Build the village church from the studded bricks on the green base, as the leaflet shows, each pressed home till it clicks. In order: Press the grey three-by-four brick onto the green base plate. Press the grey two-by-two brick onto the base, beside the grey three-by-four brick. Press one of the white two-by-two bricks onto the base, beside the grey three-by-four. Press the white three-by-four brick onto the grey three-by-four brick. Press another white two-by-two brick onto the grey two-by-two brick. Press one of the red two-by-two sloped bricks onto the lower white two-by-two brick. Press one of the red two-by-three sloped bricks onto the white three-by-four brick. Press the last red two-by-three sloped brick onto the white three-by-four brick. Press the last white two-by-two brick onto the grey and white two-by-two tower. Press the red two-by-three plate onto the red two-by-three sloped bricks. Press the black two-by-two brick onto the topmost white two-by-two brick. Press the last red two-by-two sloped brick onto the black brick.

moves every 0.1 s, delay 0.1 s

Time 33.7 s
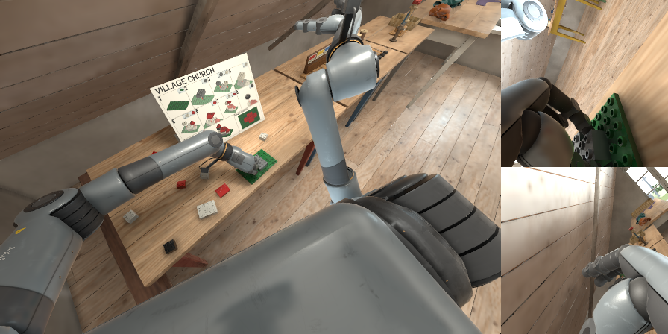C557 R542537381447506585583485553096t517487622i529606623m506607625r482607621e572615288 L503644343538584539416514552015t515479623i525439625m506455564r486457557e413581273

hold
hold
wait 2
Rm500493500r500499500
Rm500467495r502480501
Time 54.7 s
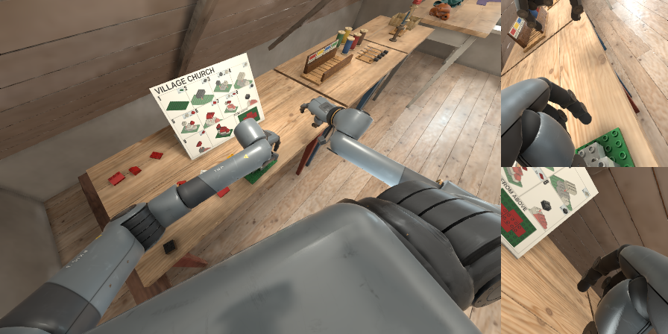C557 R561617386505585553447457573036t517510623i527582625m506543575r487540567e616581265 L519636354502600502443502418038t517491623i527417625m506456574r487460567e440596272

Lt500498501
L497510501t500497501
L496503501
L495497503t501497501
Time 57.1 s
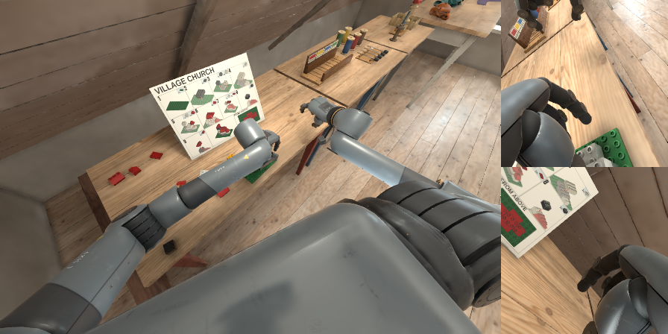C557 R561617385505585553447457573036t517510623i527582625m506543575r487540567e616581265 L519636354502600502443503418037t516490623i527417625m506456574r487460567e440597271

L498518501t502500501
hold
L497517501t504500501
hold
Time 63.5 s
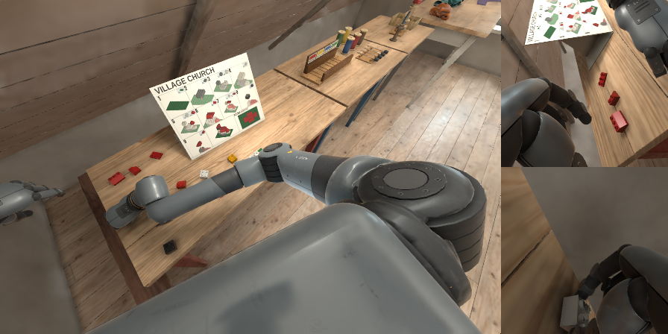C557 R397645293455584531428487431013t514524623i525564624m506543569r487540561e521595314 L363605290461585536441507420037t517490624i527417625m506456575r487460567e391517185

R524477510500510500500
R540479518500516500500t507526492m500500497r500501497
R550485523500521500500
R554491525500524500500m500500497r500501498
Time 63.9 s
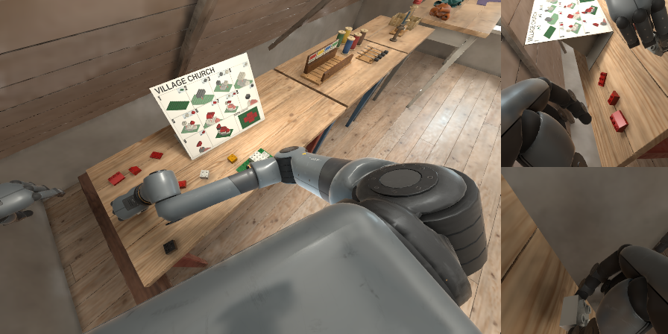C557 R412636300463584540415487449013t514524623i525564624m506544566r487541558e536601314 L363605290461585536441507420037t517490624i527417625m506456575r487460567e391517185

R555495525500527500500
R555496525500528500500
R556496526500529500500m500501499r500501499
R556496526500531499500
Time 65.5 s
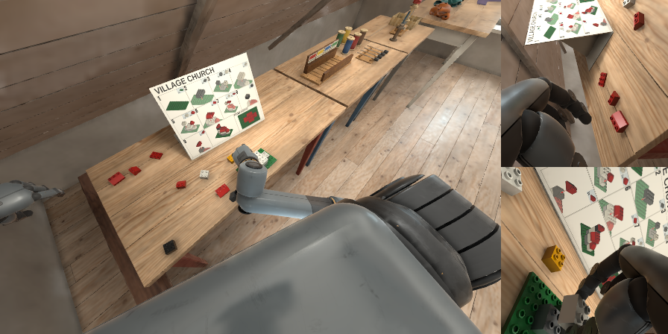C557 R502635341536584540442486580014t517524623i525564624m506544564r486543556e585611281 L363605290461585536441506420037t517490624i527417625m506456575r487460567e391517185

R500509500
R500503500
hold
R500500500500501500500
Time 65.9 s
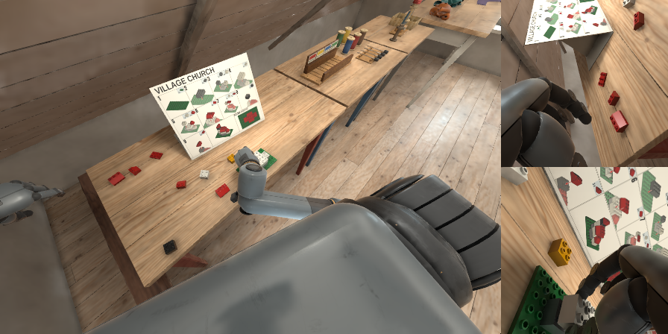C557 R502638341536584540442486580014t517524623i525564624m506544564r486543556e585611281 L363605290461585536441506420037t517490624i527417625m506456575r487460567e391517185

hold
hold
R501501503500499498500
R502503506500498497500
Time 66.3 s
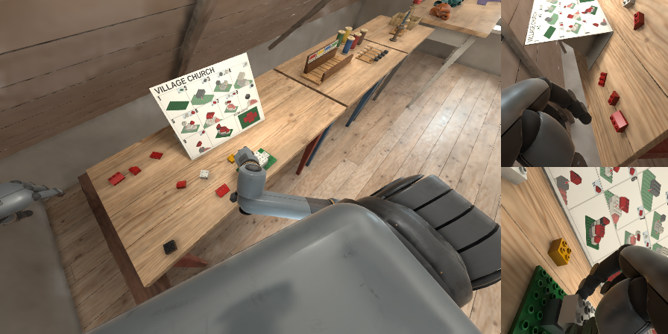C557 R502638342537584540442487581014t517524623i525564624m506544564r486543556e584611281 L363605290461585536441507420037t517490624i527417625m506456575r487460567e391517185

R501503505
R500502502
R500502500
R500502499
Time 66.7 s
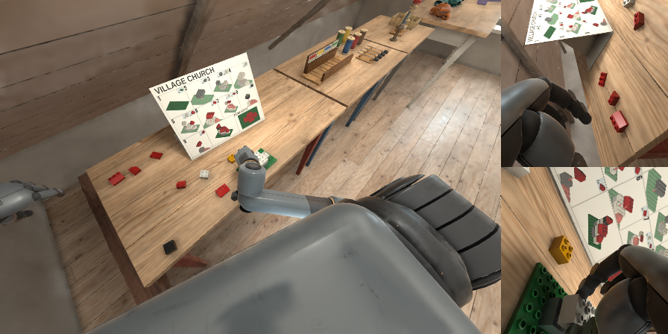C557 R502639343538583541441488580014t517524623i525564624m506544564r486543556e585611282 L363605290461585536441506420037t517490624i527417625m506456575r487460567e391517185

hold
hold
R501503500t505530490i498472488
R501505500499499500500t506535486i498468484
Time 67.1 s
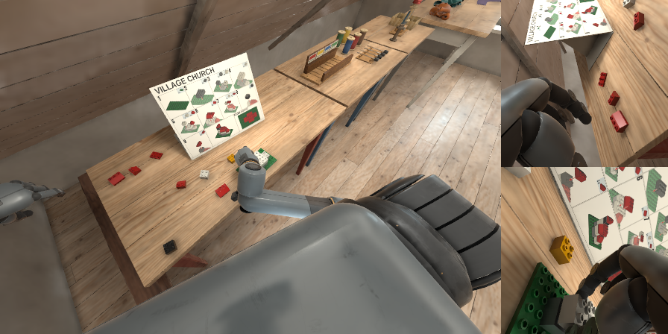C557 R502639343538583541441488580014t516524623i525564624m506544564r486543556e585611282 L363605290461585536441506420037t517490624i527417625m506456575r487460567e391517185

R501507500t506536486i497467484
R502509500i497466483
R502511500t509535486
R502512500
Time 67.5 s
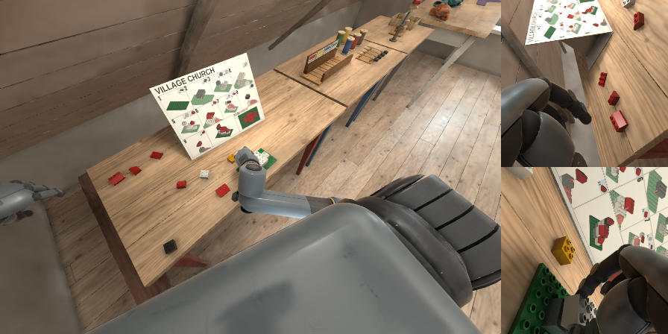C557 R502640343537583542440487579013t513525623i525564624m506544564r486543556e585611282 L363605290461585536441507420037t517490624i527417625m506456575r487460567e391517186

Rt507534487
hold
hold
hold
R503507501
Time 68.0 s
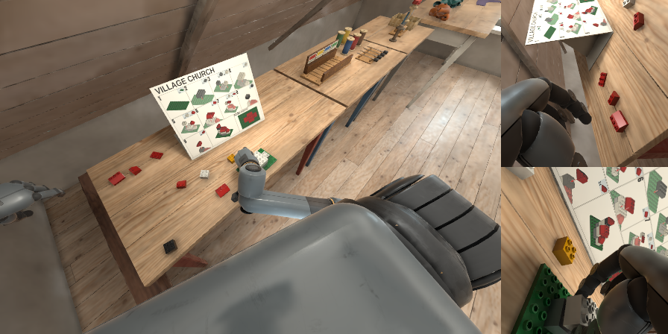C557 R502640343537583541441487579012t511526622i525564624m506544564r486543556e585611282 L363605290461585536441507420037t517490624i527417625m506456575r487460567e391517186

R503503502
R503500502
R503499501
R502499500501503502500
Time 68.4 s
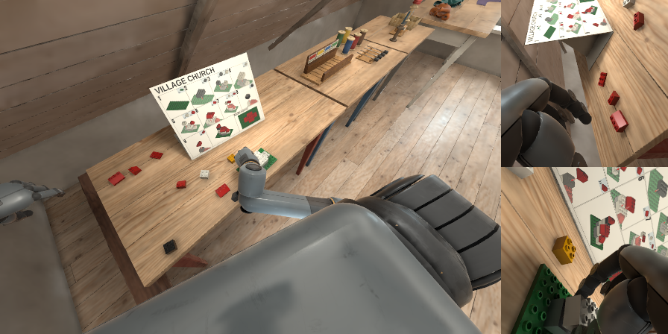C557 R502640343538583540441488580012t511526622i525564624m506544564r486543556e585611281 L363605290461585536441507420037t517490624i527417625m506456575r487460567e391517185

R501499500502507503500
R501500500501505502500
hold
R500502500
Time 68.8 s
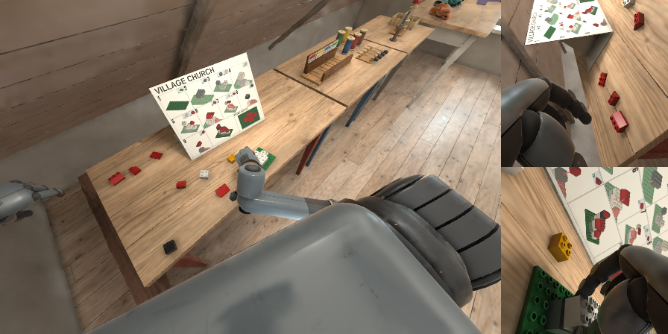C557 R503640343538584539446485583012t510526622i525564624m506544564r486543556e584612280 L363605290461585536441506420037t517490624i527417625m506456575r487460567e392517185

R500503500
hold
hold
R501499500
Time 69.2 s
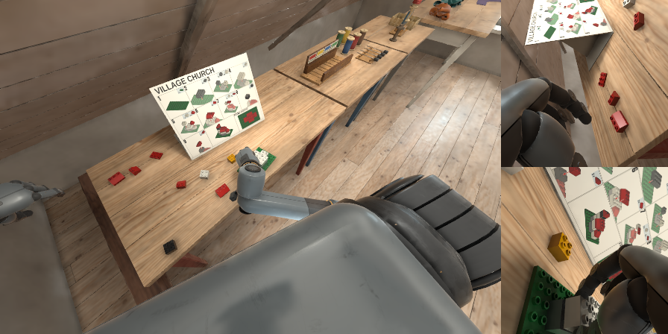C557 R503640343538584540446485583012t510526622i525564624m506544564r486543556e584612280 L363605290461585536441507420037t517490624i527417625m506456575r487460567e391517185

R501497500
R501497500500499503500
R501499500501497505500e511494499
R501501500
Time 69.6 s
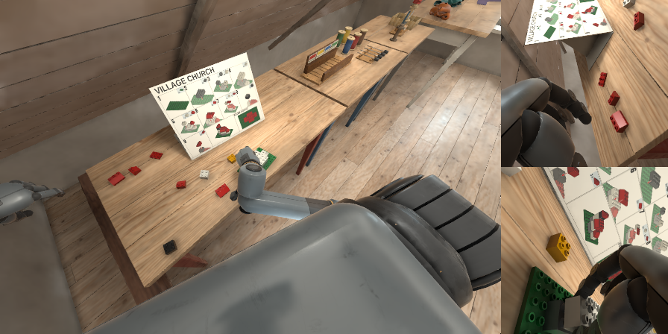C557 R503639342535585540446484582012t509526622i525564624m506544564r486543556e586611279 L363605290461585536441507420037t517490624i527417625m506456575r487460567e391517185

R500502500
R500502500
R500502500t512534487
hold
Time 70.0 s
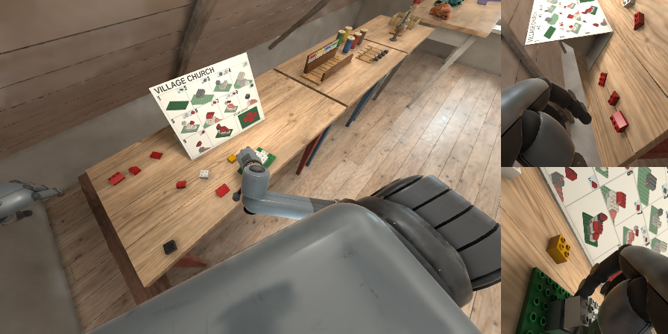C557 R503640342533585541445482581012t509526622i525564624m506544564r486543556e587610279 L363605290461585536441506420037t517490624i527417625m506456575r487460567e392517185

hold
R501503500500500502500
R501504500501500503500
R501506500
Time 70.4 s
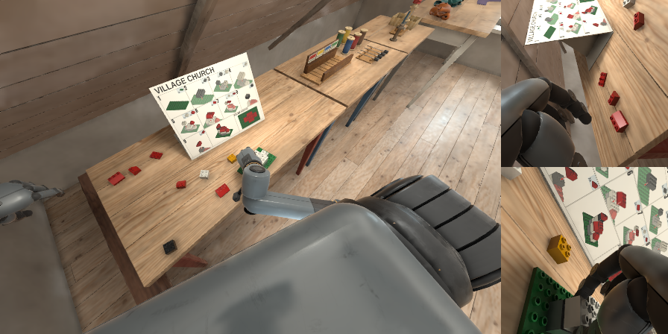C557 R503640343531585541445481581012t510526622i525564624m506544564r486543556e588610279 L363605290461585536441507420037t517490624i527417625m506456575r487460567e391517185

R501509500
R500510500
R501510500
R501509500
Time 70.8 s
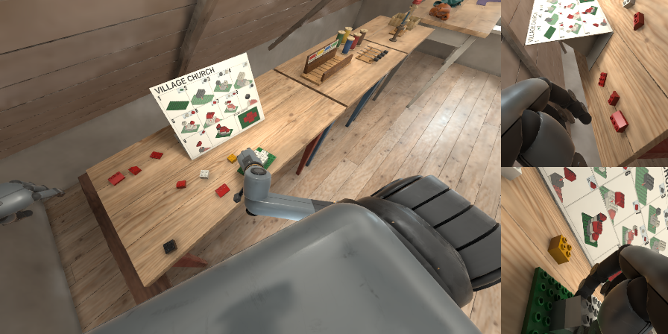C557 R503641343531585542445479581012t509526622i525564624m506544564r486543556e588610278 L363605290461585536441507420037t517490624i527417625m506456575r487460567e391517185

hold
hold
R501506500t508518496i499482494
R501503500t501500500i500499500
R501501500t500499500i500501500
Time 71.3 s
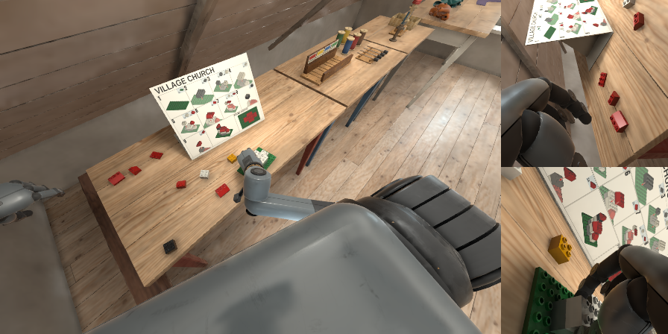C557 R503641343530585542445479581012t509526622i525565625m506544564r486543556e588610278 L363605290461585536441507420037t517490624i527417625m506456575r487460567e391517185

R501500500t500499500i500501500
R501498501t500498500i500501500
R500496500t500498500i500502500
R500487500t504492501i501509500m500499504r500499504
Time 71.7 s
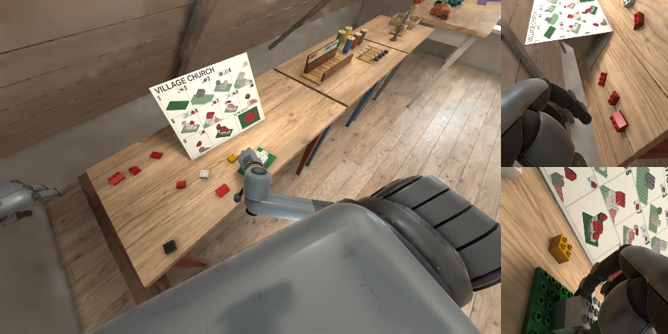C557 R503641343531586542445480581016t508523622i525567625m506544564r486543556e588610278 L363605290461585536441506420037t517490624i527417625m506456575r487460567e391517185

R497478499500498500500t506488501i501514500m500500506r500498506
R481474495501492502500t506489501m500501507r500498507e495499512
R464475490501485503500t504494501m500500506r500499506e490500517
R452484487500479504500t503498500m500500505r500500504e485502518
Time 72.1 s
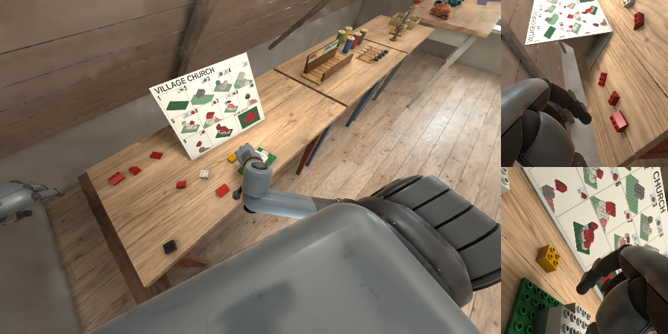C557 R497631341525586545439478576034t514512623i527580625m506544570r487540563e585610283 L363605290461585536441506420037t517490624i527417625m506456575r487460567e391517185

R444494486499476504500e483503519
R442500486498474504500t501500500m500500502r500500501e481501522
R442502486496472503500r500500501e479498526
R442503486494472500500e473497531
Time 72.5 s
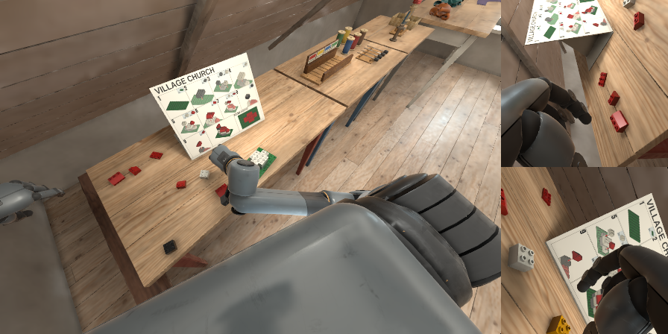C557 R473629335504588548416477550035t516511623i527581625m506544574r487540566e577611293 L363605290461585536441506420037t517490624i527417625m506456575r487460567e391517185

R441503486493473498500e465494535
R440504486494475496500
R442507486494477495500
R452513488495482495500
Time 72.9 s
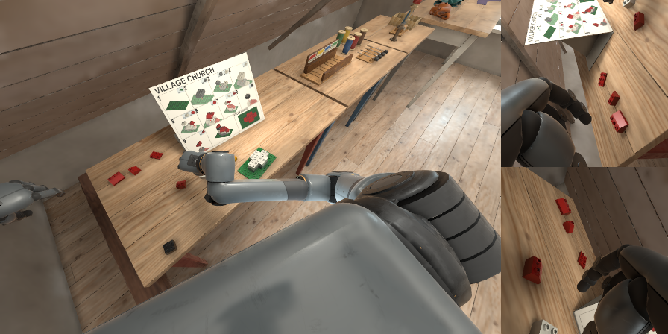C557 R446631328492592539403484516035t516511624i527581625m506544575r487540567e559607307 L363605290461585536441506420037t517490624i527417625m506456575r487460567e391517185

R465517492497487496500
R481518496498492498500
R493515499498496499500
R499509500
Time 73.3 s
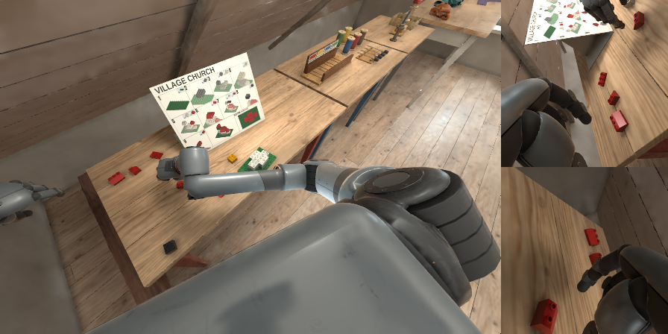C557 R434638325491594534400491500035t516511624i527581625m506544575r487540567e550606310 L363605290461585536441506420037t517490624i527417625m506456575r487460567e392517185

hold
hold
hold
R500502500t500505500i499495500
R501505500
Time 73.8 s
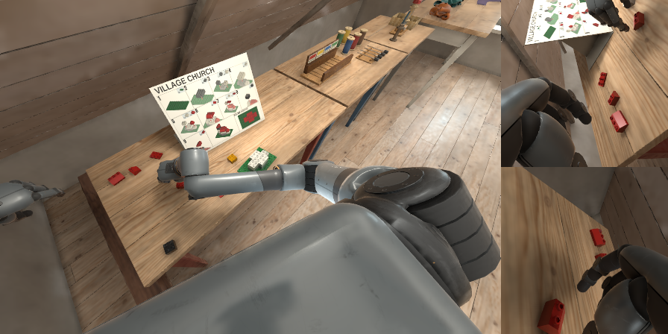C557 R433639325491594533400491499035t516511624i527581625m506544575r487540567e550606310 L363605290461585536441506420037t517490624i527417625m506456575r487460567e391517185

R501508499i499495500
R501510499500501500500t500504500i499495500
R500511499i499495500
R500511500t500504500i499495500
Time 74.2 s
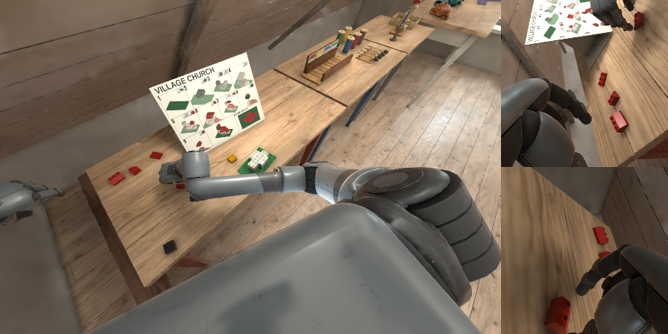C557 R434643325491594533400491500026t516517624i526574625m506544575r487540567e550607308 L363605290461585536441506420037t517490624i527417625m506456575r487460567e391517185

R500509500t500504500i499495500
R500506500t500504500i499495500
R500503500t500504500i499495500
Rt500504500i499495500
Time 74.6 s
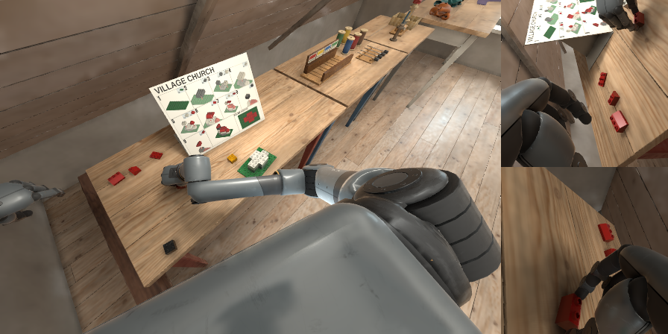C557 R434646325491594533400491500018t517521624i525568625m506544575r487540567e551608307 L363605290461585536441506420037t517490624i527417625m506456575r487460567e391517185

Rt500501500i500499500
Rt501509498i499491497m500500499r500500499
Rt502519495i499482493m500500497r500500497
Rt503526492i498475490
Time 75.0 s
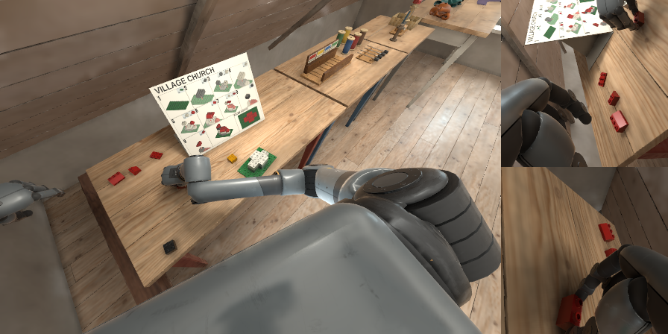C557 R434647325491594533400491500015t516523623i525565625m506544574r487540565e551608307 L363605290461585536441506420037t517490624i527417625m506456575r487460567e391517185

Rm500500497r500500497
Rt505525492i498476490m500500497r500500497
R501499500t506525493m500500497r500500497
R502491500500501501500i498475490m500500497r500500497
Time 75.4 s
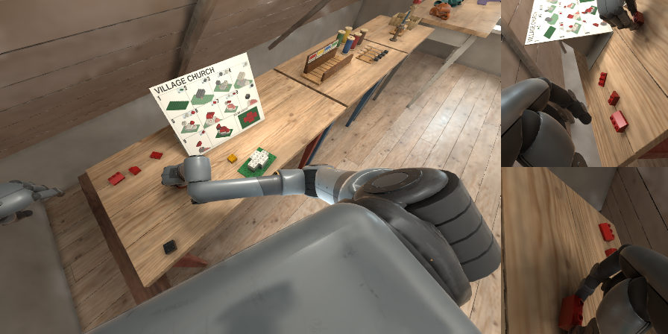C557 R434646325491594533400491500013t514525623i525565624m506544570r487541561e551608307 L363605290461585536441506420037t517490624i527417625m506456575r487460567e391517185

R506482502500502502500
R520477508500505504500m500500497r500501497
R535478515501508506500
R546483519501511508500t507525492m500500497r500501498
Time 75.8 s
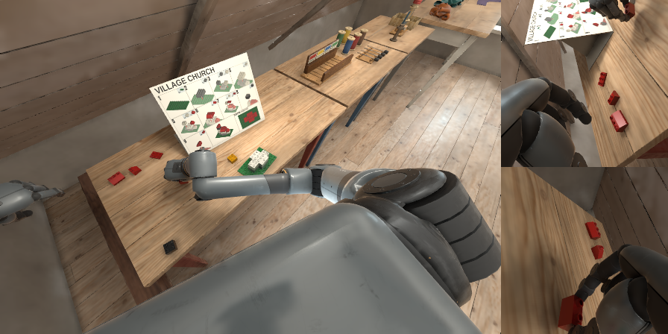C557 R442638329488593534401485507014t514524623i525564624m506544566r487541558e560608306 L363605290461585536441507420037t517490624i527417625m506456575r487460567e392517185

R551489521501513509500
R553494522502514508500m500501498r500501499
R553495522502515506500e544495472
R552495522501517504500e538493474
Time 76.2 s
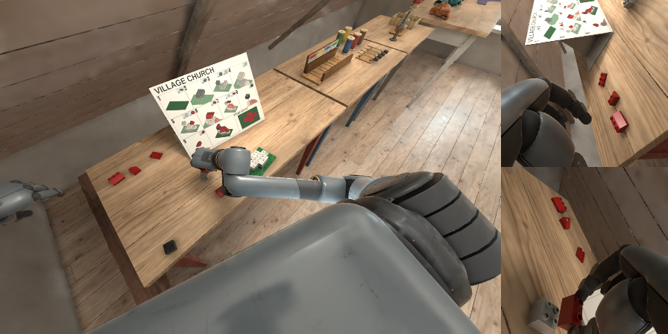C557 R464634338484591539408473527014t515524623i525565625m506545564r486542557e581607295 L363605290461585536441507420037t517490624i527417625m506456575r487460567e391517185

R552495522501518502500
R551495522500518499500
R551495522498518497500
R551495523496518495500
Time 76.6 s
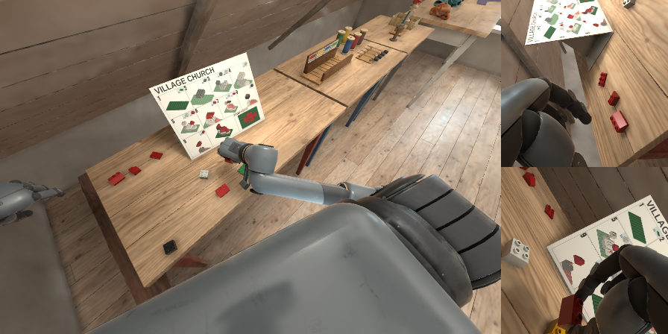C557 R487631348495591541418473550014t515524623i525565625m506545564r486543557e594603286 L363605290461585536441507420037t517490624i527417625m506456575r487460567e391517185

R551496523495517494500
R550499523494516493500
R548503522494515494500
R537510517495512495500
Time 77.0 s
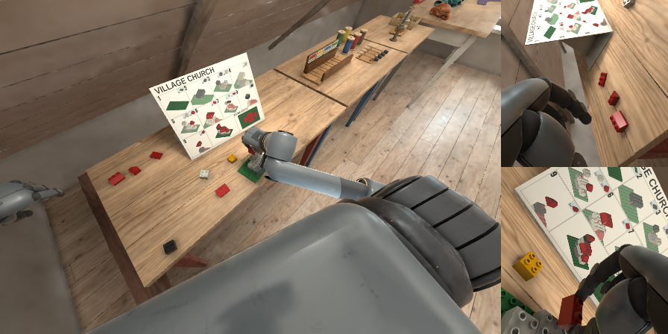C557 R510631357511594532431484570014t515524623i525565625m506545564r486543557e601597284 L363605290461585536441507420037t517490624i527417625m506456575r487460567e391517185

R525517512496508496500e504496499
R512517507t507525493e501499499
R504513502500502499500e499502498
R500507499
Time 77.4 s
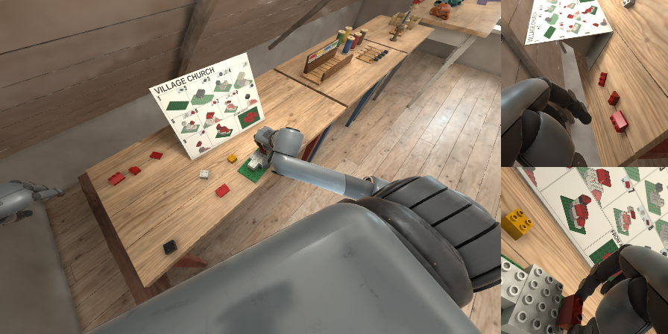C557 R517637360517594528436489576014t516524623i525565625m506545564r486543557e602597283 L363605290461585536441506420037t517490624i527417625m506456575r487460567e391517185

hold
R500500500
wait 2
R499501499500499499500
R498502498500499497500
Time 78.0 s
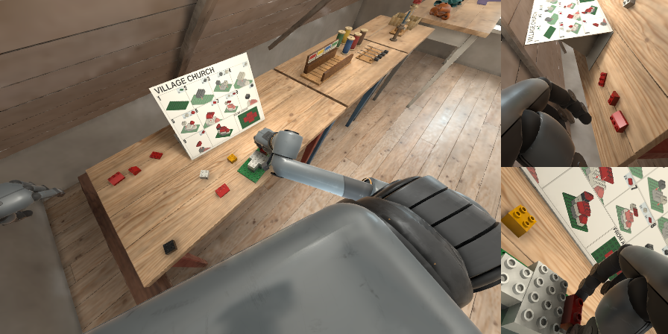C557 R516638360517594528436489576014t516524623i525565625m506545564r486543557e601597283 L363605290461585536441506420037t517490624i527417625m506456575r487460567e391517185

R498502498
R499502499
R500502500
R500503500
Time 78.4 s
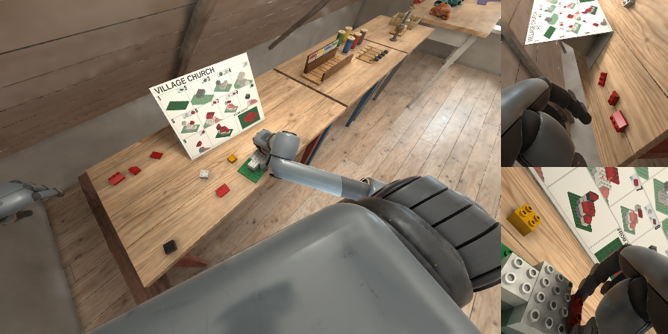C557 R516639360519594528435491576014t516524623i525565625m506545564r486543557e601598283 L363605290461585536441506420037t517490624i527417625m506456575r487460567e391517185

hold
hold
R500503500t508530490i498471487
R501505500500499501500t508535486i497467483
R501507500t508536486i497466483
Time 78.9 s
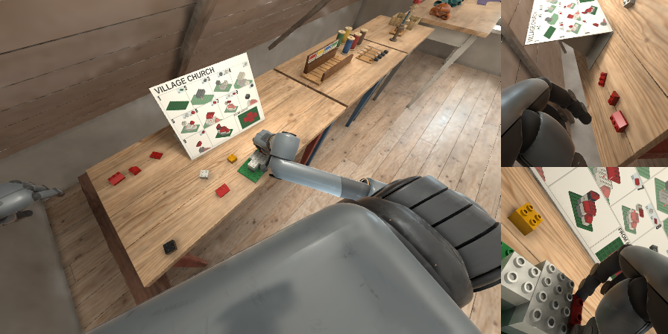C557 R516639360519594529435490575014t516524623i525564624m506545564r486543557e601598283 L363605290461585536441507420037t517490624i527417625m506456575r487460567e391517185

R501509500
R500511500
R500511501
R501510500
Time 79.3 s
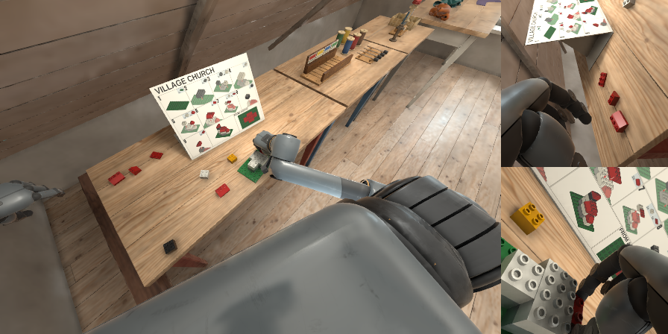C557 R516640360518594529435489575014t515524623i525564624m506545564r486543557e600598283 L363605290461585536441507420037t517490624i527417625m506456575r487460567e391517186

hold
hold
R501507501t505519495i498482493 L507504509501501498500t500507500i501493500
R501504500t500501500i500500501 L516508516503503494500
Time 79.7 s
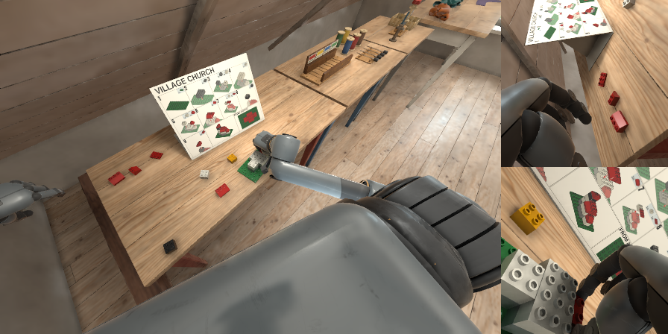C557 R516640360518594529435489575014t515525623i525564624m506545564r486543557e600598283 L363605290461585536441507420037t517490624i527417625m506456575r487460567e390518186

R501502501t500499500i500501500 L526513525505505491500
R501500501t500499500i500501500 L534517531507507488500
R500498501t500498500i500501499 L539518534508506487500
R500496500t500498500i500502500 L541518535507504488500
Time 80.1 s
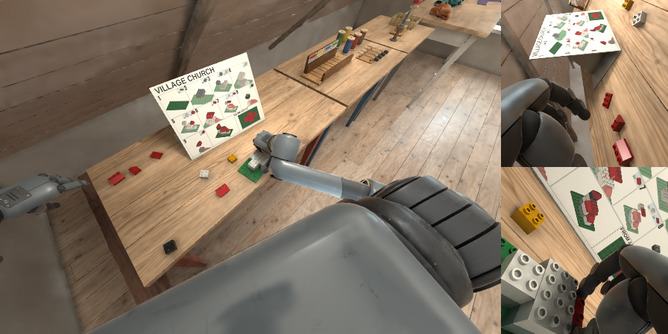C557 R516640360518594528435490575017t514522623i525567625m506545564r486543557e601598282 L377611302477586546437523426047t517497624i527410625m506456575r487460567e383531190

R500489499t502493500i501509500m500499504r500499504 L544517536506503488500
R502481500t502489500i501514500m500500506r500498506 L545516536506501489500
R513474507502500501500t502490500m500500506r500498507 L548515534503496490500
R525470514505499502500m500500506r500499505 L550511531499492492500
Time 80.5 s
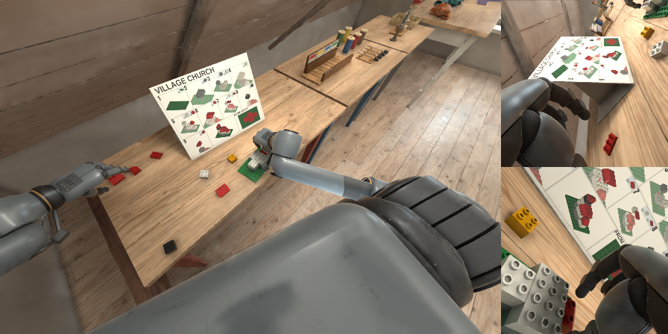C557 R517634360518594529435489575031t516514623i526578625m506545568r487541561e603595283 L397619318494584554440540430048t517497624i527410625m506456575r487460567e379555197

R537475519507499503500t501498500m500499505r500500504 L551507529494488494500
R545482523508499504500i500501500m500499504 L552504527487485495500
R548487525508499504500 L555504522479486494500
R548489526509499504500 L557504516474491493500
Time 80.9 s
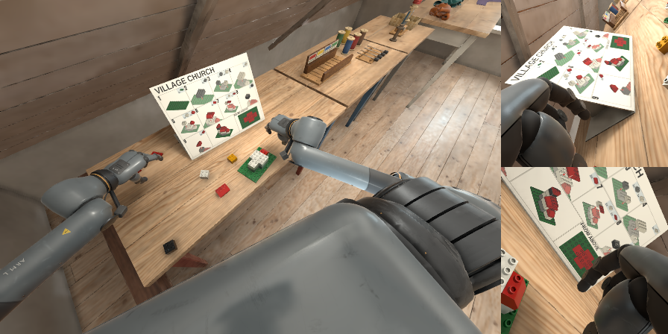C557 R533624370512591539434478572036t517510623i527582625m506544574r487540566e613584275 L420623330495592540459534416048t517497624i527410625m506456575r487460567e385585209

R547490527509499504500 L557505505472498491500
R545490525508499503500 L556506494472503489500
R538491520506499502500 L554507487474508486500
R529493515504500502500 L553507484476512482500
